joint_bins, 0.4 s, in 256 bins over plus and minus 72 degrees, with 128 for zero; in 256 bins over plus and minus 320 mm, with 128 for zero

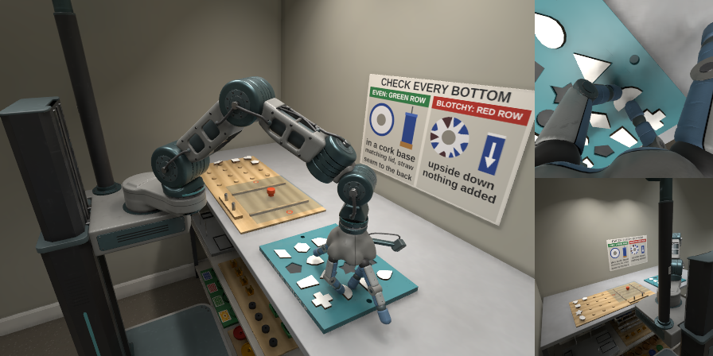R joints 58 -8 43 86 0 51 129, 433 -489 33, 0 0 -100, -100 -1 0, 13, tips 0 -17 157, 120 0 142, 0 15 157, -122 0 140. Torso joints 588. Base. Camera 25 -924 558, 39 83 -40, 90 -43 -1

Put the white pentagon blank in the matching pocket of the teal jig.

131 121 120 132 127 132 130 56 128 124 128 128 128 128 128 133 128 128 128 128 128 128 128 128
